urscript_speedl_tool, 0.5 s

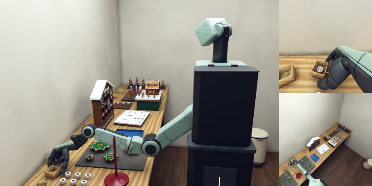R -461 728 1128, -27 82 -51, -88 0 48, 47, tips 19 11 149, 20 101 150, 8 52 90, -13 48 80. Base. Camera 1611, -1 28 96, 100 2 0

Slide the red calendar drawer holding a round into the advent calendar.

speedl(in_tool([0.000, 0.000, 0.001, 0.00, 0.00, 0.00]), a=5)
rq_move(187)
set_thumb([0.001, 0.024, 0.000])
set_index([0.001, -0.025, -0.001])
set_middle([0.000, 0.000, 0.000])
set_ring([0.000, 0.000, 0.000])
set_base([0.000, 0.000, 0.000])
